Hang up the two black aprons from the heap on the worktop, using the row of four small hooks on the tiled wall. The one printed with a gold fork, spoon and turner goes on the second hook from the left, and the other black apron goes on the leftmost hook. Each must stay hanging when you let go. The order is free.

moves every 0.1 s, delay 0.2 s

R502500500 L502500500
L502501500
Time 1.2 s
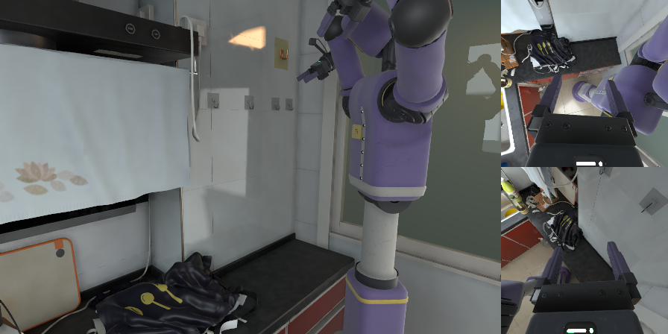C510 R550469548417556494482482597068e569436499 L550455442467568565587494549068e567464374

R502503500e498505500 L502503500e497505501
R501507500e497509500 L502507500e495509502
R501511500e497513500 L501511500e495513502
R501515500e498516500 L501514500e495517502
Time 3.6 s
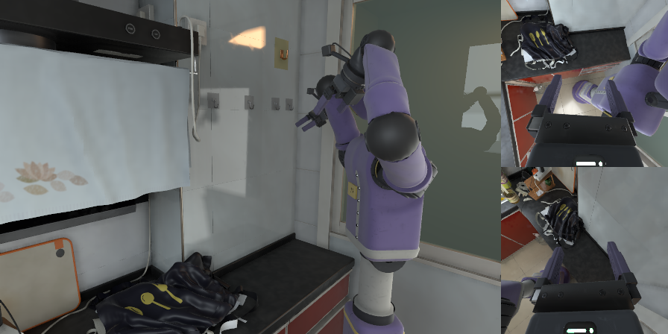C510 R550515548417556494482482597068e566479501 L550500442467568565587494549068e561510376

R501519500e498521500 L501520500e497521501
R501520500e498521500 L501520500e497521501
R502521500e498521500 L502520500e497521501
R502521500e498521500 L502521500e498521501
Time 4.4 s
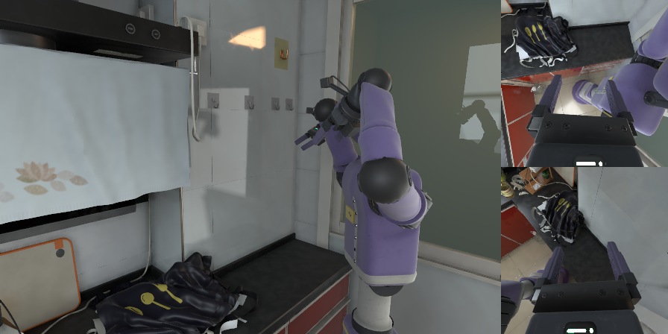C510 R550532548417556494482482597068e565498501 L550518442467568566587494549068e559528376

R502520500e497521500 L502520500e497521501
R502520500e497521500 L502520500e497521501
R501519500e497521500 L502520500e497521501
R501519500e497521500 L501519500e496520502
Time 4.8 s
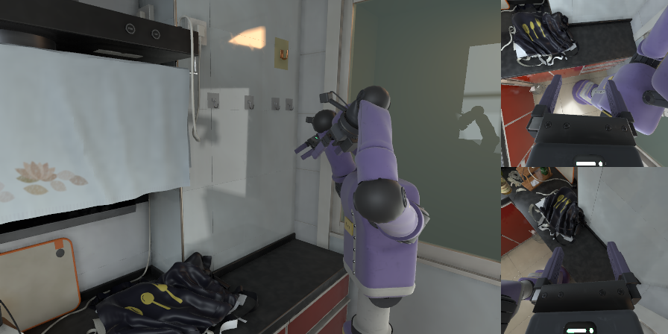C510 R550541548417556495482482597068e564507501 L550527442467568565587494549068e558537377

R502517500e498521500 L501517500e496519503
R502514500e499520499 L502514500e496517504
R502510500e499515499 L502510500e497512503
R502506500e498508500 L502506500e497508502
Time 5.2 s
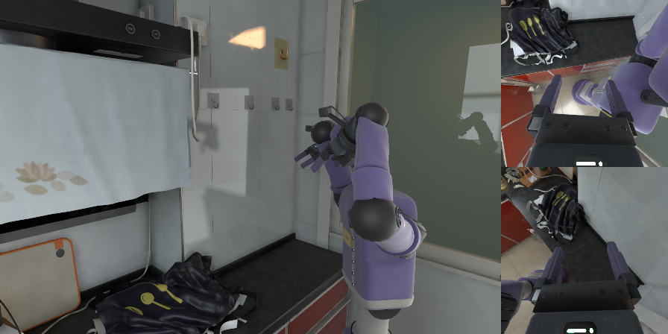C510 R550550548417556494482482597068e564516502 L550535442467568566587494549068e557546377

hold
hold
hold
hold
R501501500
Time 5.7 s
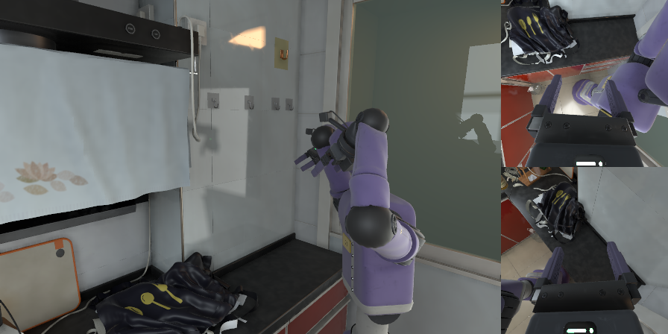C510 R550552548417556494482482597068e564520502 L550537442467568566587494549068e556549378

R502502501500501499500
R503505504500503497500
R504509507500505494500
R505513510501507491500
R508516513501509488500e482510505
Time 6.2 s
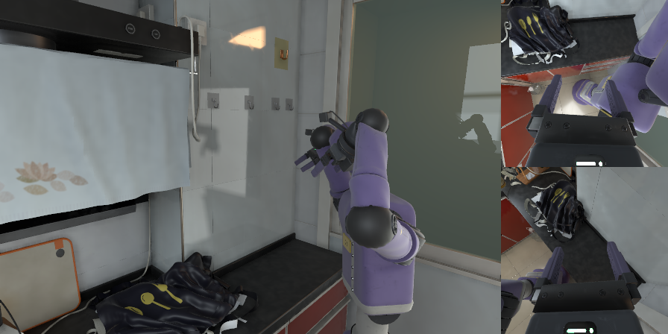C510 R550552548418557495483483597068e563520502 L550538442467568566587494549068e556549378

R511518515502511485500e479513507
R515521517503513482500e478515506
R520522519503515480500e477517507
R526521520504516477500e475521509
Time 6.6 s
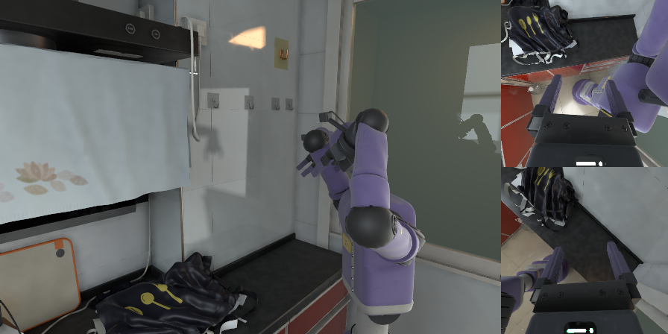C510 R553559553428569505492484598068e557524504 L550538442467568566587494549068e556549378

R532518520506517474500e473525510
R538514519508519472500e472529510
R543508518510520469500e473534511
R547500515512521466500e474539511
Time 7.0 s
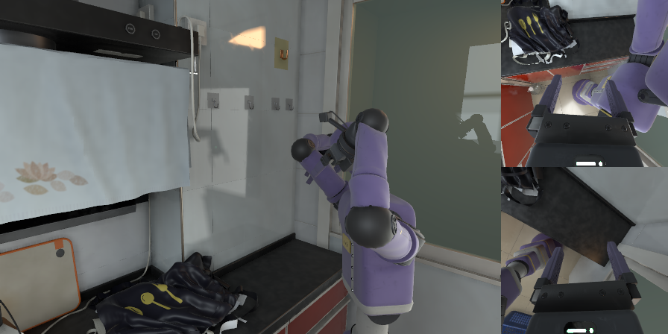C510 R562568561456587523508478597068e547532509 L550538442467568566587494549068e556549378

R549489512514521464500e476543512
R549477507516521461500e480547513
R545464502518520459500e484550514
R537451495520519457500e489554516
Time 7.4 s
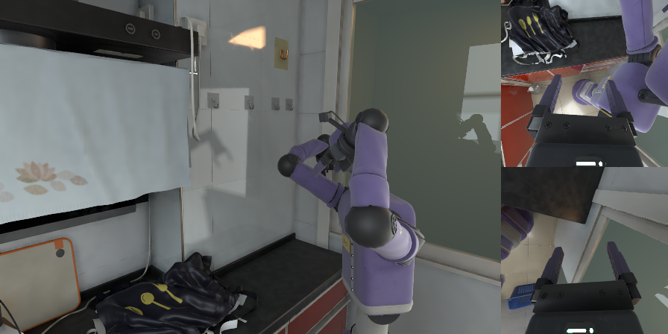C510 R581570569510590542521456587068e536547514 L550538442467568565587494549068e556549378

R526440488522518455500e494555514
R511432481524516453500e501556516
R492427473526514451500e507559517
R472428465527513449500e514557517
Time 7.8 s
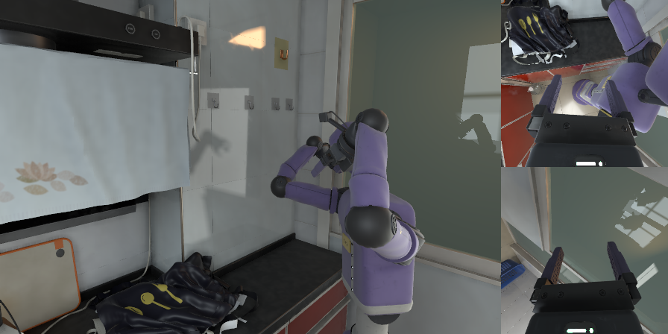C510 R599549567576542550502422563068e532568521 L550538442467568565587494549068e556549378

R451434459527511448500e521554518
R431445453528508447500e527550518
R415462448528506446500e532545518
R403484445527504446500e537539518
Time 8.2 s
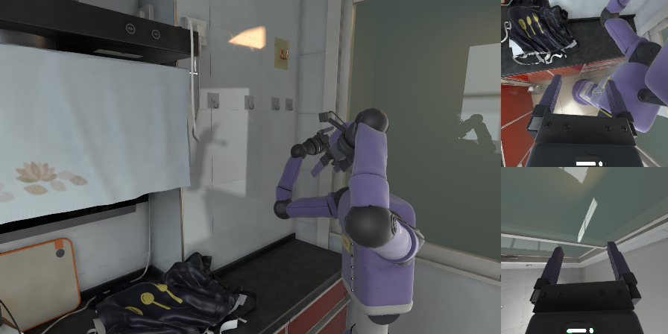C510 R590522555588470537456419538068e537591528 L550538442467568565587494549068e556549378

R395508443527502445500
R389535440528501442500
R382568432532502436500
R387596428535504435500
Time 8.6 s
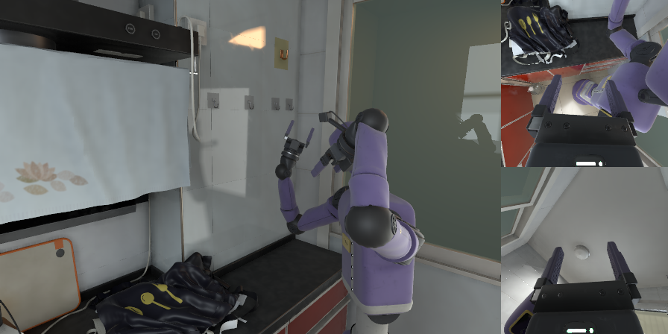C510 R545511530526404501405474516068e552608535 L550538442467568565587494549068e556549378

R409608435534507441500
R433606449534509450500
R453598463533510458500
R468591475532511464500
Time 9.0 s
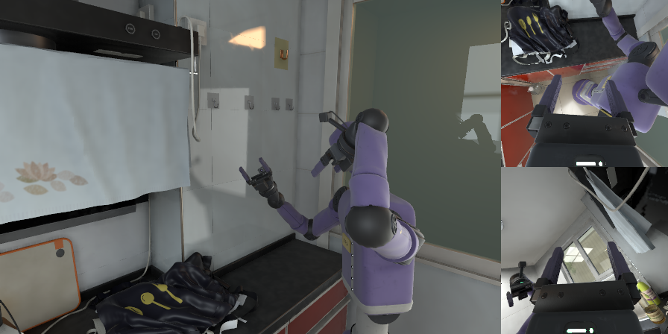C510 R501542504448423463414545525068e566615539 L550538442467568565587494549068e556549378

R480584486531511468500
R489577495529511471500
R496569503528511474500
R501560508526511478500
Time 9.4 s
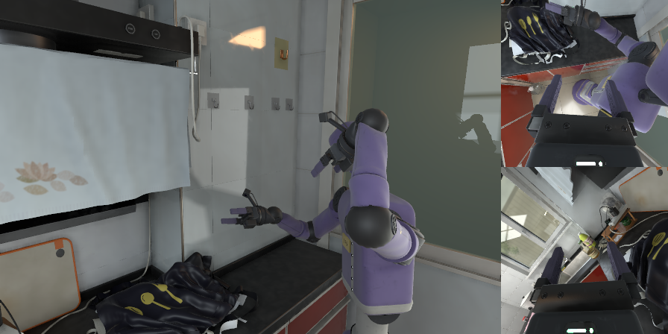C510 R481589489411495454462563567068e566616538 L550538442467568565587494549068e556549378

R505552513524511481500
R509543515522510483500
R511535516520509485500
R511528515517508487500
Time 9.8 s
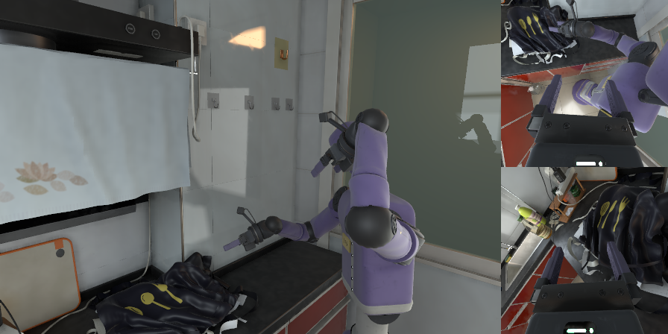C510 R480617493411539477494539592068e564616537 L550538442467568565587494549068e556549378

R511522514515507490500
R510517513513506492500e494498499
R508512511510505493500
R507507508507504495500
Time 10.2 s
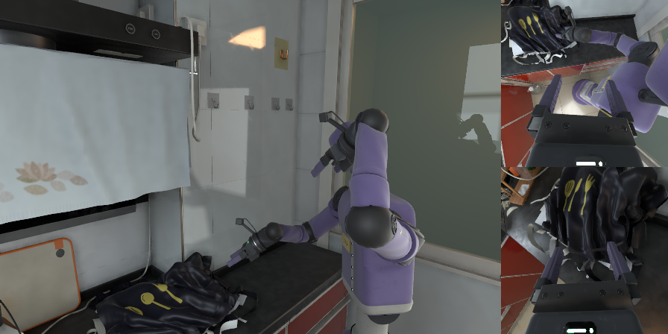C510 R485630499419559501511513599068e563616536 L550538442467568565587494549068e556549378

R505504504504503497500
R503502502
hold
hold
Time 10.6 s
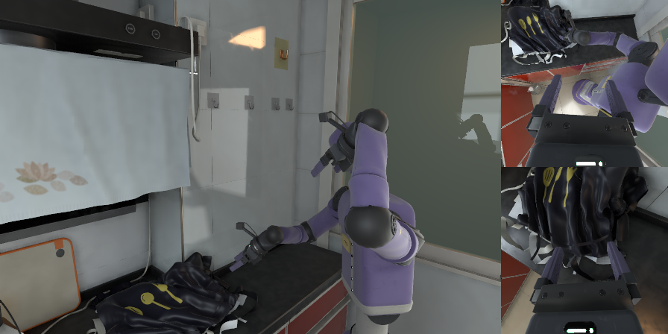C510 R487634503424564512517501599068e561616536 L550538442467568565587494549068e556549378

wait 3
R502499500
hold
R502499500
hold
hold
R489512493500499499460
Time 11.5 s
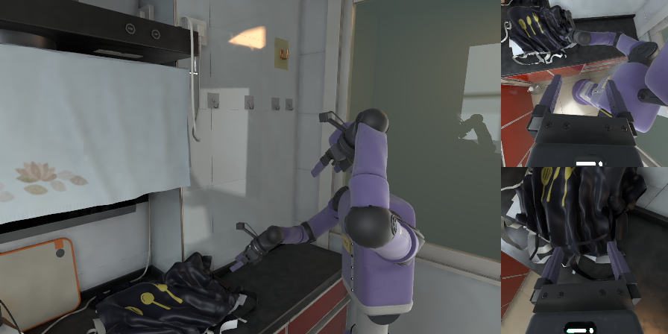C510 R488634503425565513518501598068e561616536 L550538442467568566587494549068e556549378

R477526487500497497500
R472531484500497496500
R473530484500497497500
R474530484500497497500
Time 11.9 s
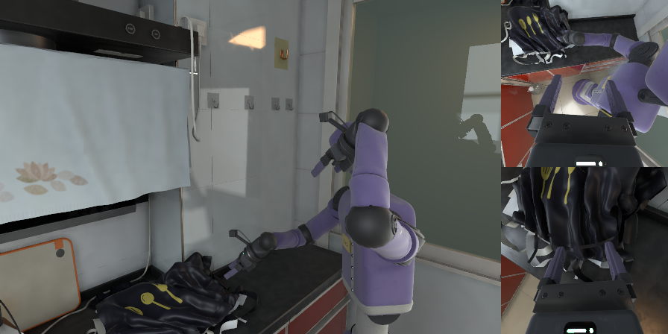C510 R481642500427567511515500599054e558617532 L550538442467568565587494549068e556549378

R476527485499497497500
R487516490
R497504497
R501499500500499500500
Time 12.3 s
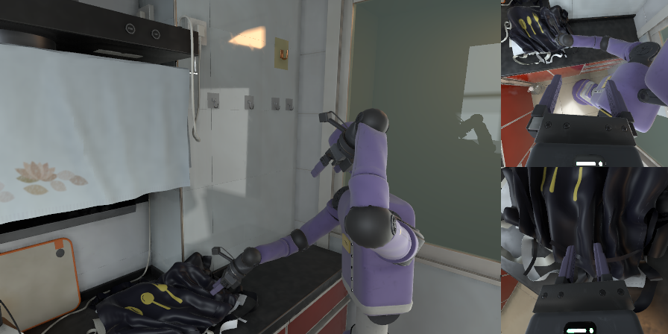C510 R469654493430571508512500599028e551618521 L550538442467568565587494549068e556549378

hold
hold
R494513505
R488526509
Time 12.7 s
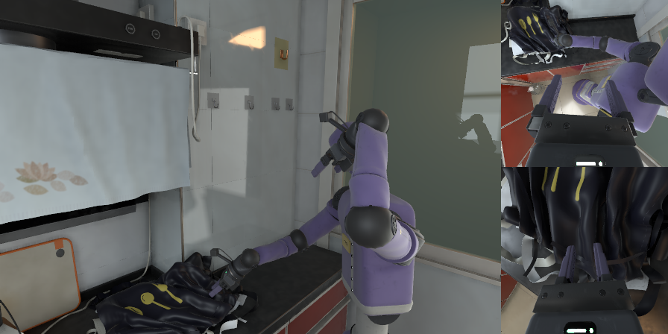C510 R469655493430571508511500599028e550618519 L550538442467568566587494549068e556549378

R489526507
R494520503
R499510501
R501502500
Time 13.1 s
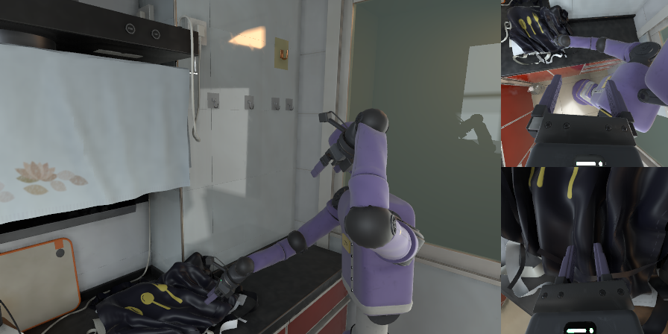C510 R464665495430571508511500599028e548617515 L550538442467568565587494549068e556549378

hold
hold
R502499501500500500490
R502499501500500500490
R501498500500500500490
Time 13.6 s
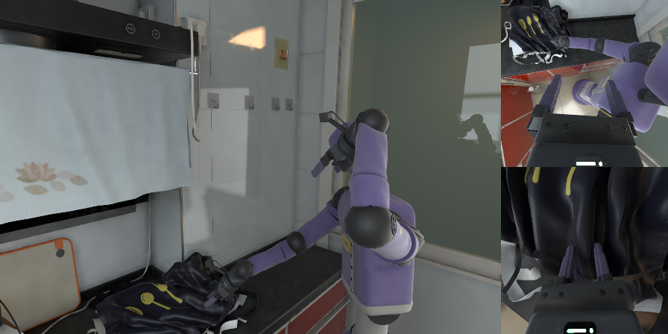C510 R464666495430571508511500599028e547617513 L550538442467568566587494549068e556549378

R501498500500500500491
R502499500500500500491
R502499501500500500494
hold
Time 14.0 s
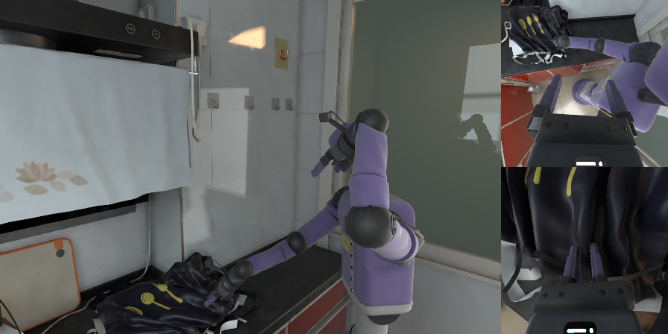C510 R464666495430571508511500599011e547617513 L550538442467568566587494549068e556549378

hold
hold
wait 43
R505481506500502502500
R508463512500503504500
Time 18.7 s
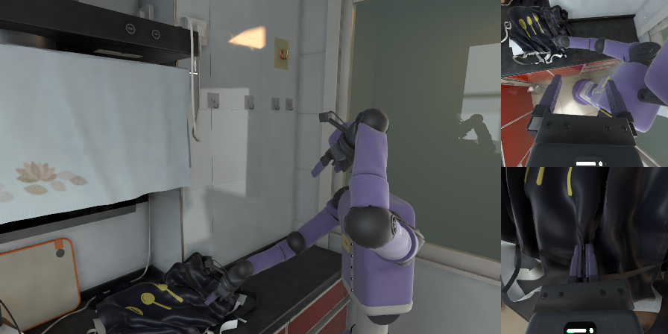C510 R464666495430571508511500599004e547617513 L550538442467568566587494549068e556549378

R510457516500503504500
R510457516501503503500
R509458515501503504500
R508461513500503504500e503494514
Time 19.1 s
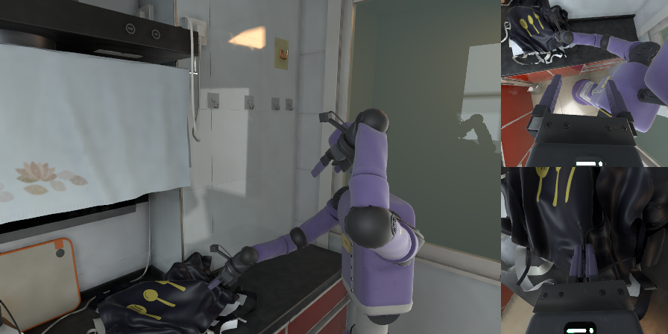C510 R466654499427568510514500599004e550617522 L550538442467568566587494549068e556549378

R506475509e502497506
R503491503e499499501
hold
hold
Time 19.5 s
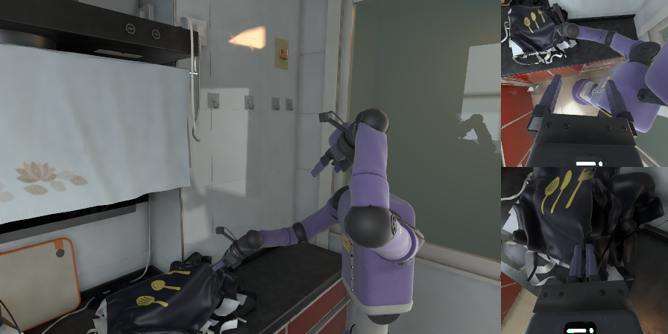C510 R470639505425565513517501598004e552614529 L550538442467568566587494549068e556549378

hold
hold
R502499501
hold
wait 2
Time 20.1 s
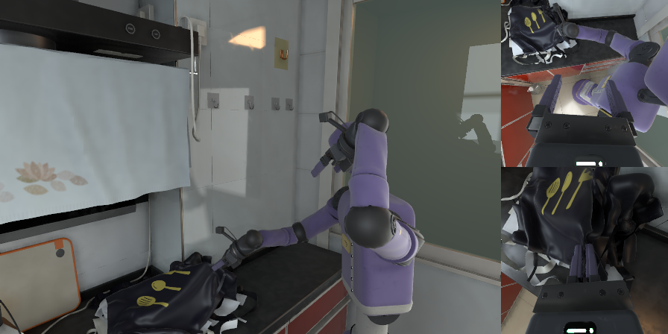C510 R469638505425565513517500598004e552614529 L550538442467568566587494549068e556549378

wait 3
R508477507501501502500
R515456514501502504500
R518449517501502505500
R517449517501503504500
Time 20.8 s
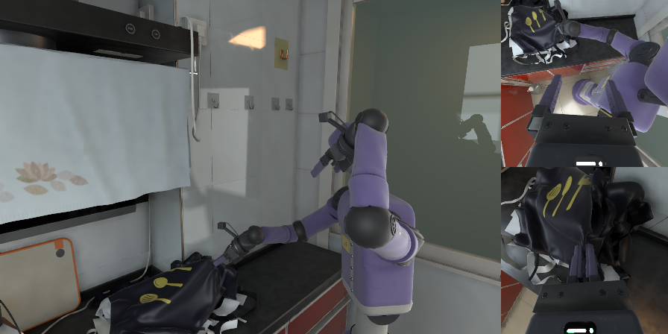C510 R471632507424563514518500598004e553613531 L550538442467568566587494549068e556549378

R516449517501503504500
R517449518501502505500
R519451519501502505500e503483514
R520454521501503504500e504484513
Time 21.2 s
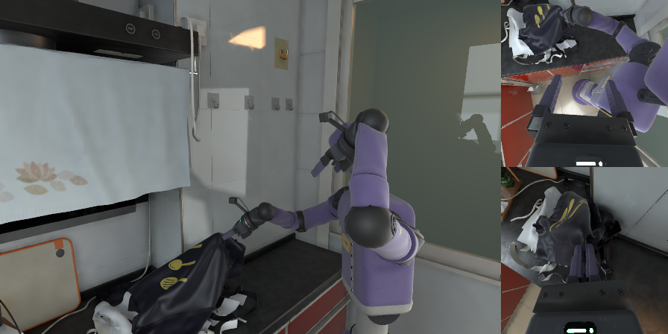C510 R479610514420557518522500598004e554606540 L550538442467568566587494549068e556549378

R522458523501503504500
R524461525501503504500
R526466529501505503500
R528470532501506501500
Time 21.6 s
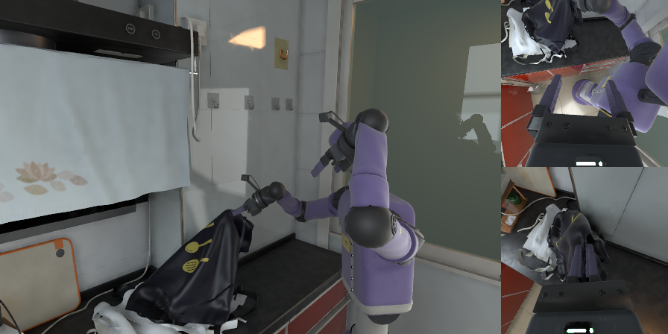C510 R488591523417552521525500597004e557598547 L550538442467568566587494549068e556549378

R530474534500507500500e524481517
R532477536500508500500e531484517
R533481537500508500500e528495511
R533484538501508500500
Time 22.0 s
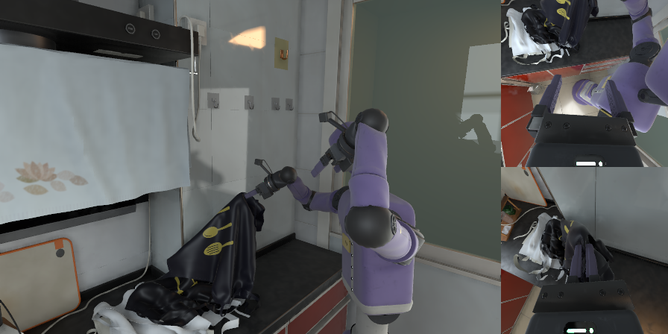C510 R500578538419550529534501594004e567589556 L550538442468568566587494549068e556549378

R535487540501508500500e515517499
R537489541500508500500e518514499
R538493541500509500500e519511499
R538496540500509500500e521510499
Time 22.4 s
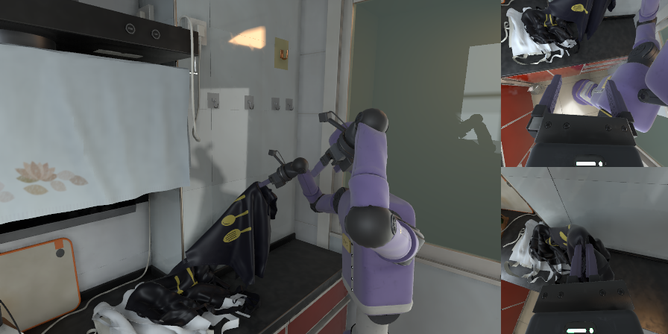C510 R512572552421550536542500591004e576592558 L550538442468568566587494549068e556549378

R538500538500509499500e523510499
R539504537500509499500e524509497
R539508535499509498500e527509496
R540512535498510497500e530508495
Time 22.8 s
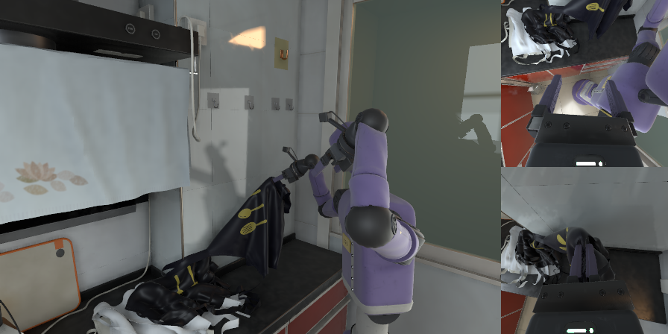C510 R530571572427550546553501585004e585598557 L550538442468568566587494549068e556549378

R540516534498510497500e532508492
R540519532498510497500e535508489
R541523531498510497500e537507486
R541526530498510497500e538505484
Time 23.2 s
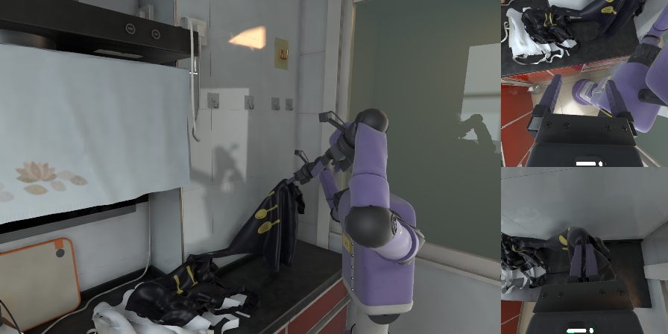C510 R547577587435554553564501577004e598602554 L550538442468568565587494549068e556549378

R539528528498510497500e537502482
R537531527498510497500e533500481
R534534524498509497500e531497481
R532536521498509498500e529494482
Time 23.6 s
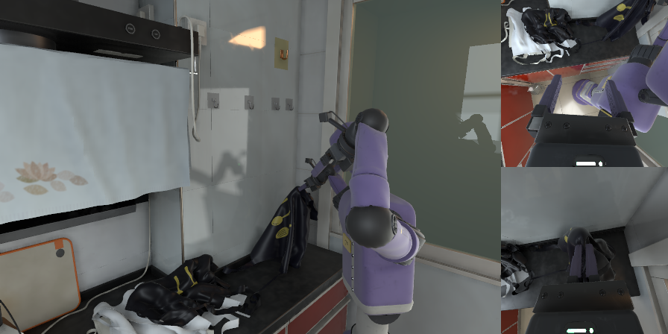C510 R563590600445559559574501567004e614604547 L550538442468568565587494549068e556549378

R530539518498508498500e526492483
R527542516498507498500e521491485
R524544514498507498500e515493488
R522547511497507498500e509497492
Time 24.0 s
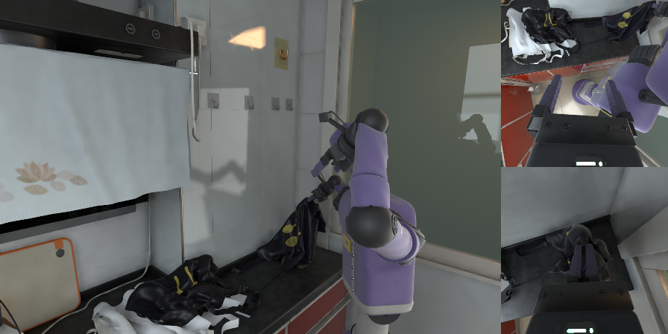C510 R576606609454563563581500558004e626602539 L550538442467568565587494549068e556549378

R520550509497506498500e504503494
R518552508498506498500e499507496
R517553507498507499500e496508498
R516553506497507499500e493508501
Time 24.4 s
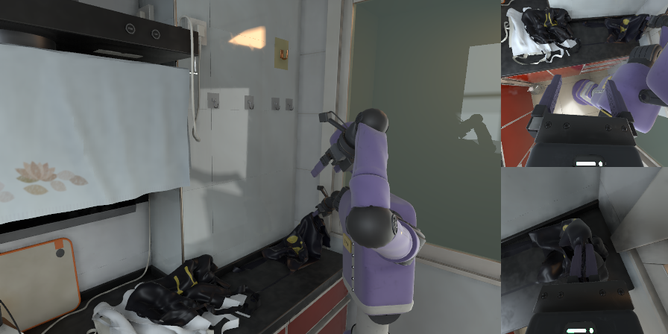C510 R584628614462566564586500551004e630601536 L550538442467568565587494549068e556549378

R516553505497506498500e491507506
R516551505497506498500e489504509
R511532503e491502508
R506511501
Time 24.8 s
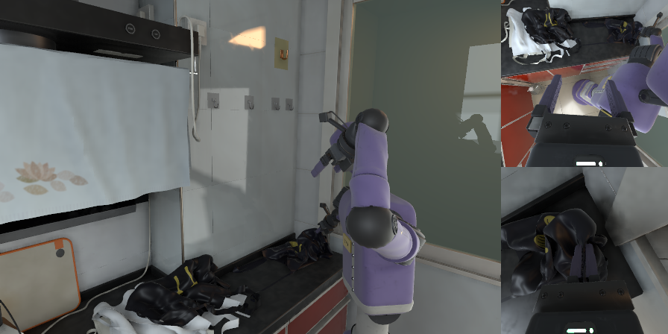C510 R590651617469570565590501543004e627604536 L550538442467568566587494549068e556549378

R503501499
hold
hold
hold
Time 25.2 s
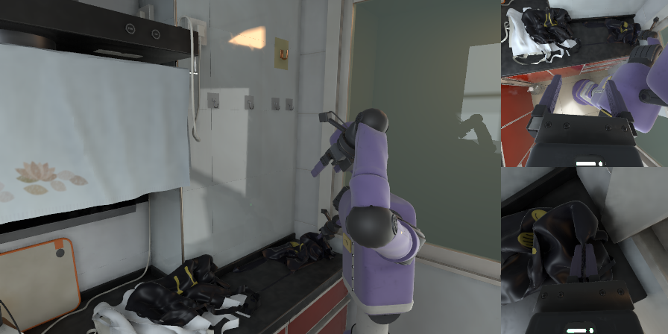C510 R592657618471570565591500541004e625605538 L550538442467568565587494549068e556549378

hold
hold
R501499499500500500520
hold
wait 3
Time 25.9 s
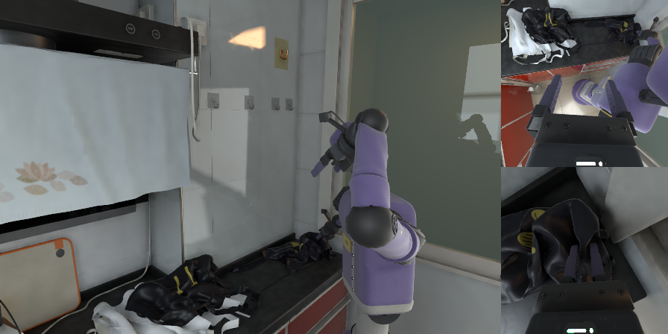C510 R592657618471571565591500541023e625604538 L550538442467568565587494549068e556549378

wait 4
R500499498
hold
R501499499
hold
hold
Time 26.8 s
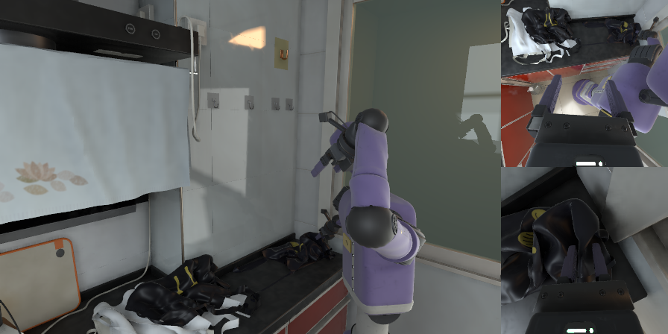C510 R592657618471571565591500541024e625605538 L550538442467568565587494549068e556549378

R495486493500499500500
R487468484499498501500
R482462479499497502500
R478465478499497502500
R473476478499496502500e503500496
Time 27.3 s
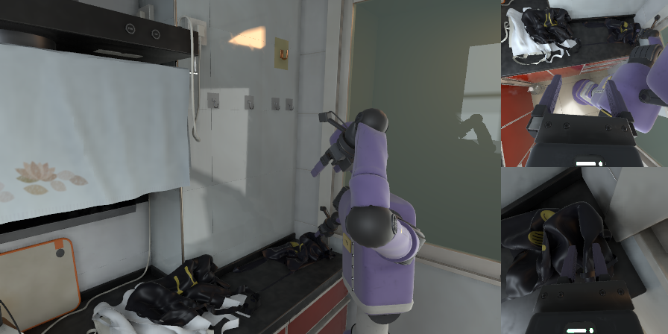C510 R589650615470571564591501542024e628602536 L550538442467568565587494549068e556549378

R468488478499495502500
R462499476499495503500
R459507475499495503500
R457511475499495503500
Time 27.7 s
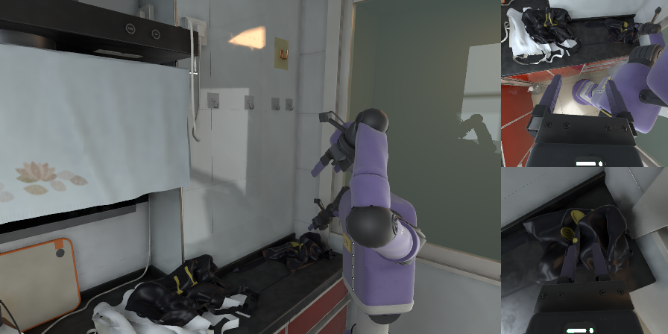C510 R577640606465571561588504547024e630602534 L550538442467568565587494549068e556549378

R457513474499495503500e480522501
R458513474499495503500e478523500
R458512474498495503500e477520501
R457512474498495503500e475518501
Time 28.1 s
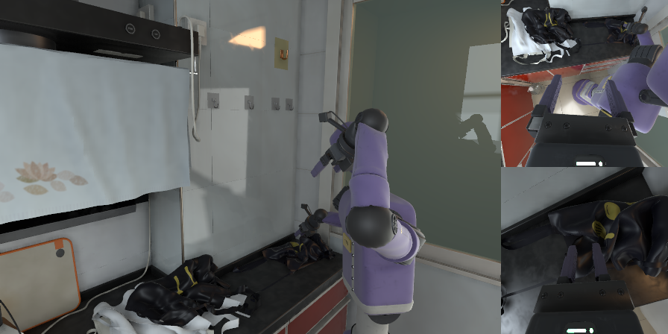C510 R558645595458570557585508553024e624610535 L550538442467568565587494549068e556549378

R457512474499495503500e473517500
R458513474499495503500e471516499
R458513474498495502500e470515497
R458512475498495502500e468514496
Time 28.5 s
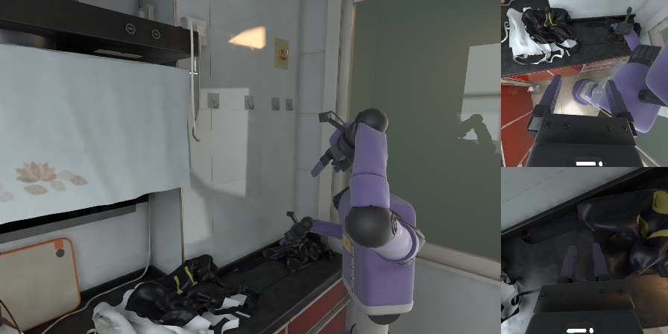C510 R539650584451569553580512558024e613618535 L550538442467568565587494549068e556549378

R458513475499495503500
R458513474499495503500
R458512474498495503500
R458512474498495503500
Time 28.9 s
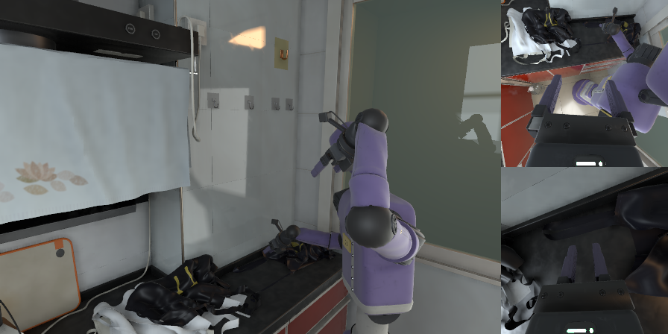C510 R520657574445569548576516563024e599625533 L550538442467568565587494549068e556549378

R459513474499495503500e464508485
R472509481
R489503491
hold
